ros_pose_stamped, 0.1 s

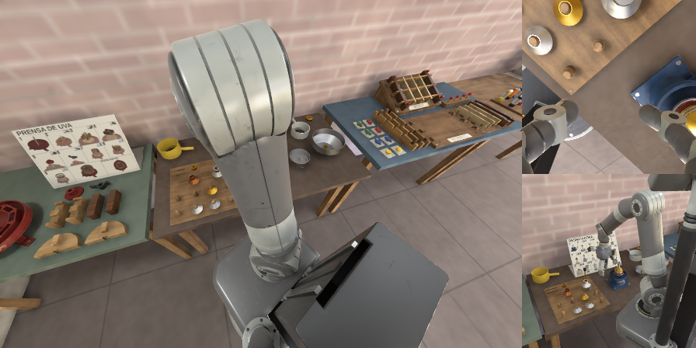R 447 -122 204, 1 -3 -100, 39 -92 3, 62, tips 0 -44 176, 30 124 157, 0 42 178, -30 124 157. Base. Camera -5 108 792, 45 -39 -80, -65 -76 0
pose: {position: {x: 0.4475, y: -0.1220, z: 0.2040}, orientation: {x: 0.980, y: 0.197, z: 0.003, w: 0.015}}
gripper: {position: 0.0619}
thumb: {thumb_x: 0.0000, thumb_y: -0.0436, thumb_z: 0.1758}
index: {index_x: 0.0303, index_y: 0.1244, index_z: 0.1573}
middle: {middle_x: 0.0000, middle_y: 0.0416, middle_z: 0.1783}
ring: {ring_x: -0.0303, ring_y: 0.1245, ring_z: 0.1572}
base: {forward: 0.0000, left: 0.0000, turn_left: 0.000}

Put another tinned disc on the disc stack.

pose: {position: {x: 0.4470, y: -0.0752, z: 0.1789}, orientation: {x: 0.981, y: 0.192, z: 0.004, w: 0.016}}
gripper: {position: 0.0626}
thumb: {thumb_x: 0.0000, thumb_y: -0.0440, thumb_z: 0.1759}
index: {index_x: 0.0303, index_y: 0.1243, index_z: 0.1574}
middle: {middle_x: 0.0000, middle_y: 0.0419, middle_z: 0.1783}
ring: {ring_x: -0.0303, ring_y: 0.1237, ring_z: 0.1581}
base: {forward: 0.0001, left: 0.0000, turn_left: 0.000}
